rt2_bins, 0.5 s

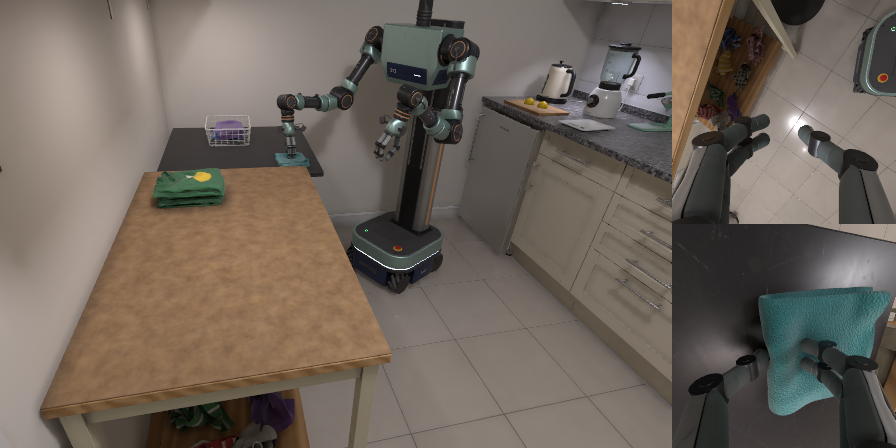R 590 -250 -17, 9 21 -97, 39 89 23, 34, tips 0 -26 146, 12 26 147, -12 26 146. L 519 255 117, 27 -14 -95, -96 0 -27, 31, tips 0 24 145, 12 -24 146, -12 -23 146. Base. Camera 1629 1168 632, -60 -62 -50, -74 67 5

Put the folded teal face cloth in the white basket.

0 129 130 127 145 121 128 218 128 135 128 128 122 128 128 124 128 128 128 128 128 128 128 194 128 128 128 128 128 128 128 128 128 128 128 128
